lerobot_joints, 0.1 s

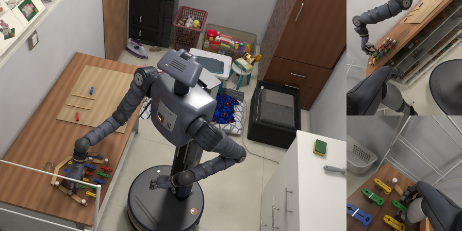R joints 17 14 -19 97 28 -71 -14, 544 -127 51, 1 0 -100, 82 57 0, 25, tips 15 26 125, 21 65 125, 3 68 123, -11 52 120, -21 39 60. L joints -45 10 -2 140 35 -71 -55, 199 137 35, 0 0 -100, -50 86 0, 96, tips 15 12 123, 21 -106 124, 4 -106 125, -13 -107 122, -28 -104 102. Torso joints 732. Base. Camera 870 747 1622, -49 -46 -74, -77 63 11
{"right_j1.pos": 16.7, "right_j2.pos": 13.8, "right_j3.pos": -18.5, "right_j4.pos": 96.5, "right_j5.pos": 27.8, "right_j6.pos": -71.4, "right_j7.pos": -14.4, "right_grip.pos": 26, "right_thumb_x.pos": 14.9, "right_thumb_y.pos": 26.4, "right_thumb_z.pos": 124.9, "right_index_x.pos": 21.1, "right_index_y.pos": 65.2, "right_index_z.pos": 124.9, "right_middle_x.pos": 3.4, "right_middle_y.pos": 67.8, "right_middle_z.pos": 123.2, "right_ring_x.pos": -10.7, "right_ring_y.pos": 52.4, "right_ring_z.pos": 120.2, "right_little_x.pos": -21.2, "right_little_y.pos": 39.1, "right_little_z.pos": 59.7, "left_j1.pos": -45.4, "left_j2.pos": 10.1, "left_j3.pos": -2.1, "left_j4.pos": 139.7, "left_j5.pos": 35.3, "left_j6.pos": -71.0, "left_j7.pos": -54.9, "left_grip.pos": 100, "left_thumb_x.pos": 15.1, "left_thumb_y.pos": 12.0, "left_thumb_z.pos": 123.1, "left_index_x.pos": 21.1, "left_index_y.pos": -105.7, "left_index_z.pos": 124.2, "left_middle_x.pos": 4.0, "left_middle_y.pos": -106.2, "left_middle_z.pos": 125.3, "left_ring_x.pos": -12.5, "left_ring_y.pos": -106.9, "left_ring_z.pos": 121.5, "left_little_x.pos": -28.1, "left_little_y.pos": -104.4, "left_little_z.pos": 102.2, "t1.pos": 732.1, "forward.pos": 0.0, "left.pos": 0.0, "turn_left.pos": 0.0}

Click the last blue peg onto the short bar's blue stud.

{"right_j1.pos": 16.1, "right_j2.pos": 15.4, "right_j3.pos": -17.4, "right_j4.pos": 99.9, "right_j5.pos": 28.9, "right_j6.pos": -73.9, "right_j7.pos": -13.7, "right_grip.pos": 25, "right_thumb_x.pos": 14.4, "right_thumb_y.pos": 27.1, "right_thumb_z.pos": 124.7, "right_index_x.pos": 21.1, "right_index_y.pos": 66.2, "right_index_z.pos": 124.9, "right_middle_x.pos": 3.4, "right_middle_y.pos": 66.2, "right_middle_z.pos": 124.2, "right_ring_x.pos": -11.7, "right_ring_y.pos": 48.6, "right_ring_z.pos": 117.2, "right_little_x.pos": -21.1, "right_little_y.pos": 39.0, "right_little_z.pos": 60.0, "left_j1.pos": -45.4, "left_j2.pos": 10.1, "left_j3.pos": -2.1, "left_j4.pos": 139.7, "left_j5.pos": 35.2, "left_j6.pos": -70.9, "left_j7.pos": -54.9, "left_grip.pos": 100, "left_thumb_x.pos": 15.1, "left_thumb_y.pos": 12.0, "left_thumb_z.pos": 123.1, "left_index_x.pos": 21.1, "left_index_y.pos": -105.7, "left_index_z.pos": 124.2, "left_middle_x.pos": 4.0, "left_middle_y.pos": -106.2, "left_middle_z.pos": 125.3, "left_ring_x.pos": -12.5, "left_ring_y.pos": -106.9, "left_ring_z.pos": 121.5, "left_little_x.pos": -28.1, "left_little_y.pos": -104.4, "left_little_z.pos": 102.2, "t1.pos": 732.2, "forward.pos": 0.0, "left.pos": 0.0, "turn_left.pos": 0.0}
